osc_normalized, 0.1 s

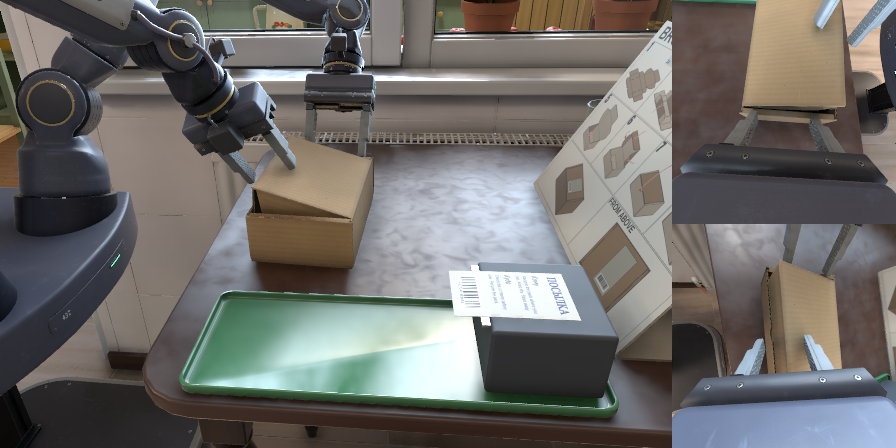R 434 79 102, 37 39 -84, 92 -6 38, 56. L 512 213 77, -3 -58 -81, -100 6 0, 74. Base. Camera 630 -631 410, -12 87 -48, 99 13 -3

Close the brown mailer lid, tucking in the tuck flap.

[-0.024, 0.002, -0.045, 0.000, 0.000, 0.000, -0.01, -0.001, -0.004, -0.001, 0.000, 0.000, 0.000, -0.36, 0.000, 0.000, 0.000]
